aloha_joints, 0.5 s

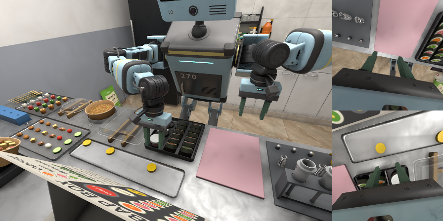R joints 128 13 -97 79 88 -81 66, 597 -34 871, 17 0 -98, 0 -100 0, 43. L joints 152 60 -107 125 -73 89 -117, 411 268 948, -1 0 -100, 1 -100 0, 56. Torso joints 333. Base. Camera 948 187 1273, -76 -36 -54, -40 92 -5
[2.650, 1.056, -1.870, 2.185, -1.267, 1.562, -2.047, 0.51, 2.241, 0.231, -1.701, 1.381, 1.537, -1.416, 1.158, 0.39, 0.333, 0.000, 0.000, 0.000]

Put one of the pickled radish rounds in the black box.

[2.650, 1.057, -1.870, 2.185, -1.267, 1.561, -2.047, 0.51, 2.163, 0.077, -1.689, 1.005, 1.514, -1.379, 0.943, 0.39, 0.333, 0.000, 0.000, 0.000]
